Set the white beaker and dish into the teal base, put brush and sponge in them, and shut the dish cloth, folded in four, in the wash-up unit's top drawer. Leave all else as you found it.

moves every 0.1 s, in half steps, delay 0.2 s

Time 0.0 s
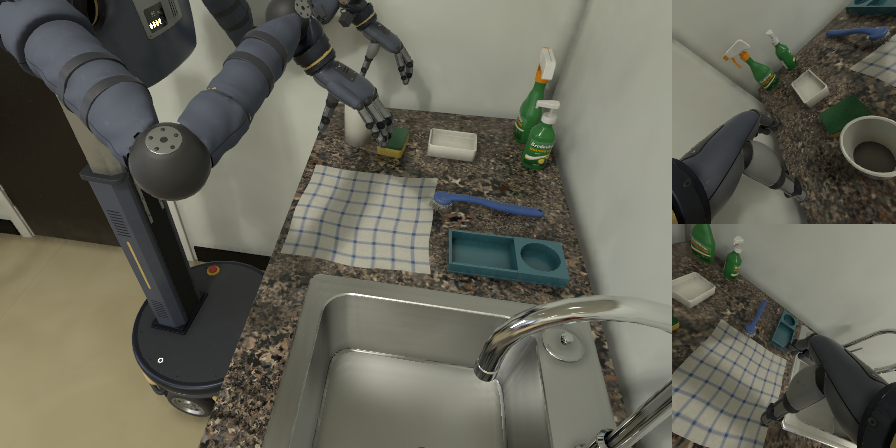C545 R514611424500600500597500476096t515488623i521606624m504606625r487607622l472604602e455580359 L537634526500600500403500524096t515512623i521394624m504394625r487393622l472396602e448625556

hold
B502500495
B507500483
B513500466
R505502494 L505502494 B518499452
L505502490 B522499440
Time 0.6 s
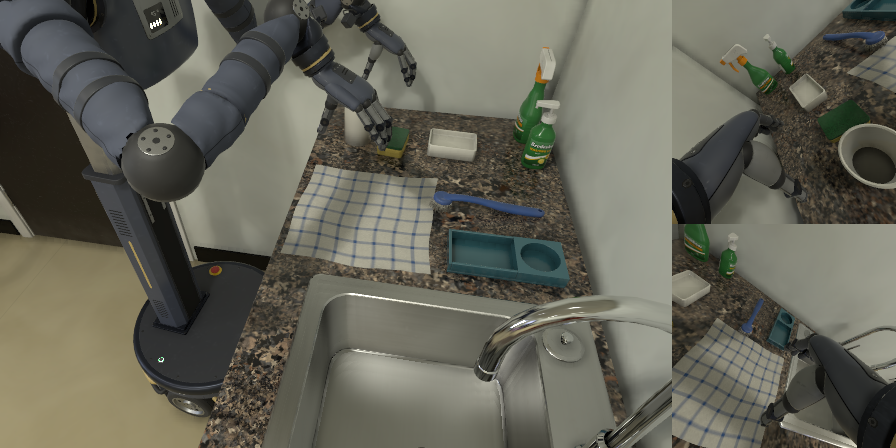C545 R513610420500600500596500472096t515488623i521606624m504606625r487607622l472604602e454580357 L540634521500600499404500527096t515512623i521394624m504394625r487393622l472396602e451625554

R501502492 L503500492 B525498435
B526498433
B525498436
B522499444
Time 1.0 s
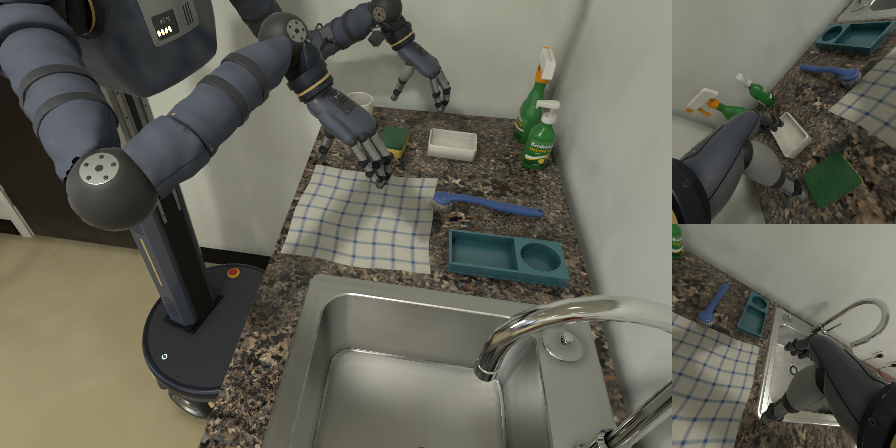C545 R512611395500600500589500455096t515488623i521606624m504606625r487607622l472604602e442580345 L557634489500600500411500545096t515512623i521394624m504394625r487393622l472396602e473625540

B517499456
B512499469
R497498506 L497498506 B506500485
R499498506 L497498508
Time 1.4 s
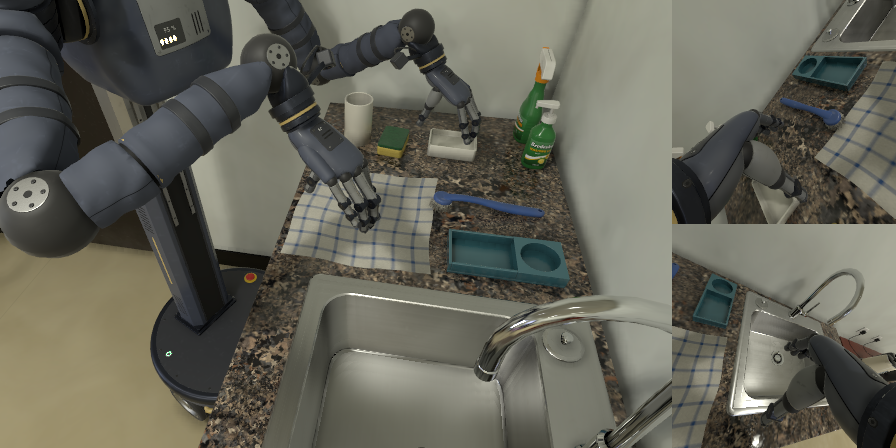C545 R507611373500600500581500441096t515488623i521606624m504606625r487607622l472604602e427580335 L567635459500600500419500559096t515512623i521394624m504394625r487393622l472396602e495625520

hold
hold
hold
hold
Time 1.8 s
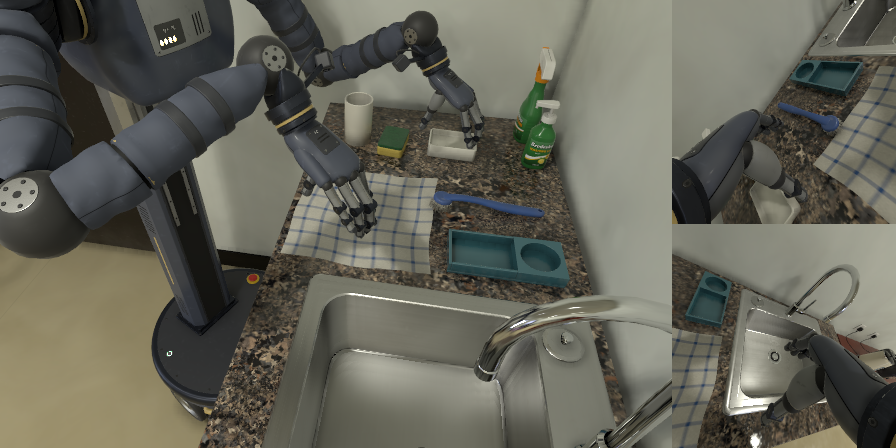C545 R506611374500600500580500441096t515488623i521606624m504606625r487607622l472604602e427580335 L566634459500600500419500559096t515512623i521394624m504394625r487393622l472396602e496625520

R500500498
hold
hold
L503502508500508500500
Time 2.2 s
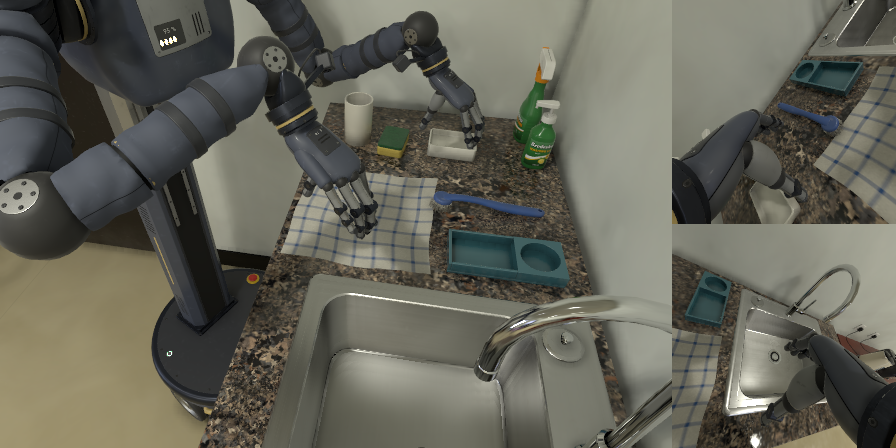C545 R506611373500600500580500441096t515488623i521606624m504606625r487607622l472604602e427580335 L567634459500600500419500559096t515512623i521394624m504394625r487393622l472396602e496625520

L506508517500516500500
L510512525500526500500
L513514533500532500500
L514514538500534500500
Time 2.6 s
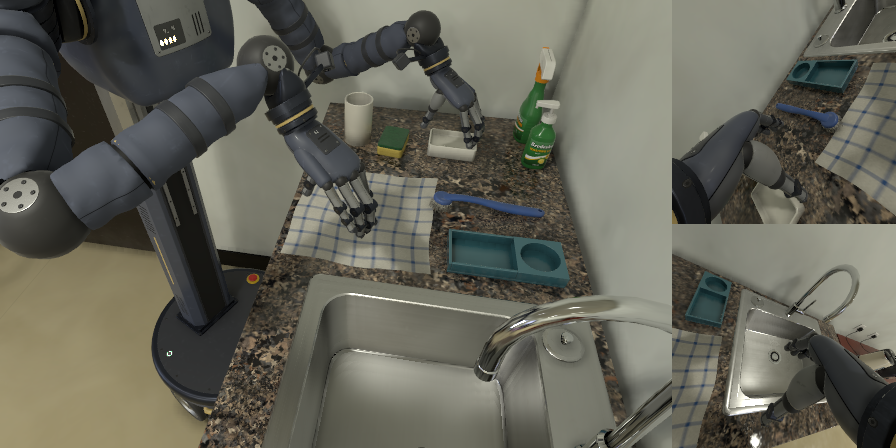C545 R506611373500600500580500441096t515488623i521606624m504606625r487607622l472604602e427580335 L567636461500600500425500566096t515512623i521394624m504394625r487393622l472396602e496624522

L515514536500536500500
L513514535500536500500
L513514535500536500500
L515516536500536500500
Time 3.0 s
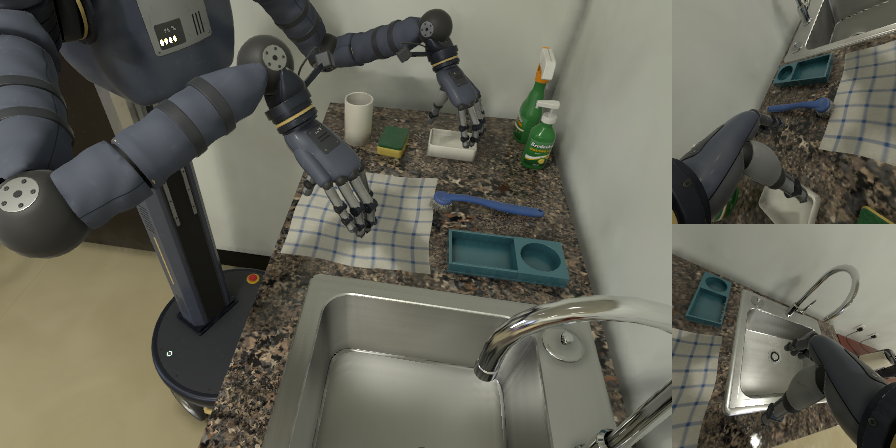C545 R506611373500600500580500441096t515488623i521606624m504606625r487607622l472604602e427580335 L570639469500600500445500584096t515512623i521394624m504394625r487393622l472396602e498620530

L515514536500536500500
L515514536500536500500
L515514536500534500500
L513514535500534500500
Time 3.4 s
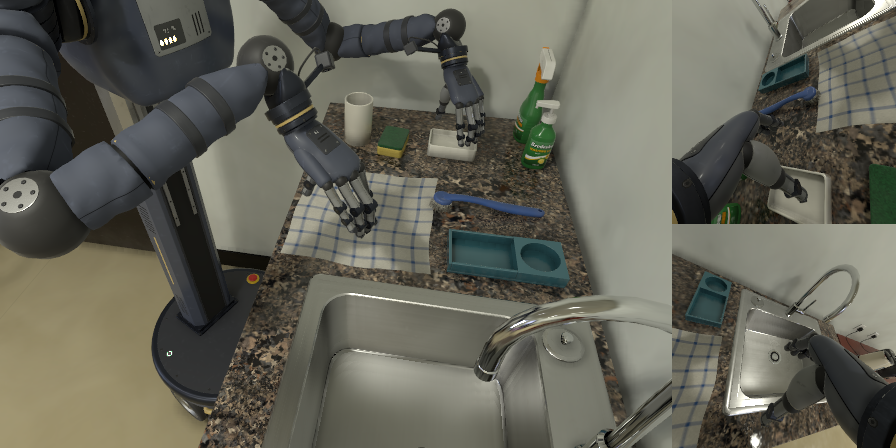C545 R506611373500600500580500441096t515488623i521606624m504606625r487607622l472604602e427580335 L573642477500600500470500595096t515512623i521394624m504394625r487393622l472396602e501615535

L513514535500536500500
L513516535500536500500
L515516536500536500500
L513518531500532500500
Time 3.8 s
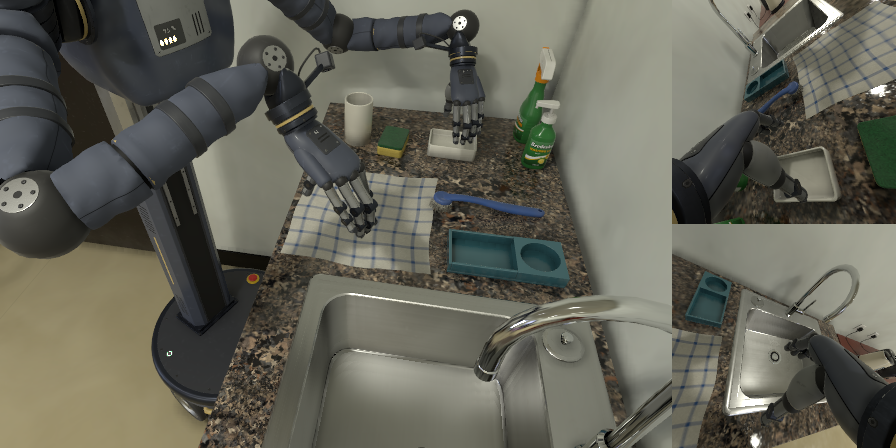C545 R506611373500600500580500441096t515488623i521606624m504606625r487607622l472604602e427580335 L576645484500600500497500600096t515512623i521394624m504394625r487393622l472396602e506611536

L512522525500528500500
L507528515500520500500
L501528506502510500500
L498518502502504500500
